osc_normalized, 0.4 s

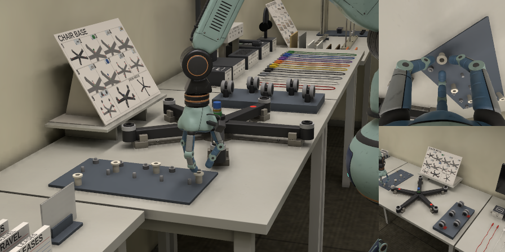R 418 161 59, 0 0 -100, 90 44 0, 33, tips 0 -24 146, 21 12 147, -21 13 146. Base. Camera -81 1538 582, 34 -90 -28, -94 -35 -2

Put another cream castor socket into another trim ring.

[0.001, 0.001, -0.034, -0.003, -0.001, 0.008, 0.54, 0.000, 0.000, 0.000, 0.000, 0.000, 0.000, 0.000, 0.000, 0.000, 0.000, 0.000, 0.000]
